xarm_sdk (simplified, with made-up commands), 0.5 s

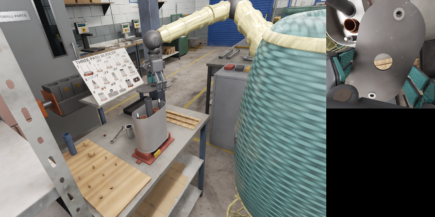R 579 -370 279, 0 1 -100, 72 -70 -1, 105. Base. Camera 240 414 627, 32 -81 -49, -94 -33 -7
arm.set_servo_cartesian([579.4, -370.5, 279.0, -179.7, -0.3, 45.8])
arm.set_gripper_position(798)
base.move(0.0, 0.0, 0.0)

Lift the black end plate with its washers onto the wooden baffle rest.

arm.set_servo_cartesian([588.9, -431.4, 239.2, -180.0, 0.0, 29.0])
arm.set_gripper_position(725)
